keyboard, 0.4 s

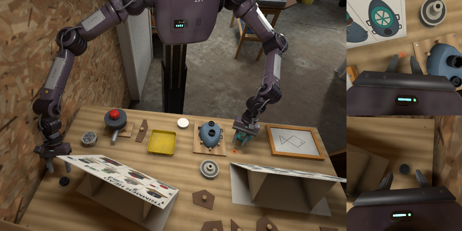R -474 827 342, 3 84 -54, -100 0 -6, 63. L 342 823 491, -16 93 -33, -91 -1 41, 34. Base. Camera 902, 2 78 62, 100 -3 0

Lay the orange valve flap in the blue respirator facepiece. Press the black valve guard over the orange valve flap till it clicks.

R> f13 L> d5 f13 w4 i1 q1 l1
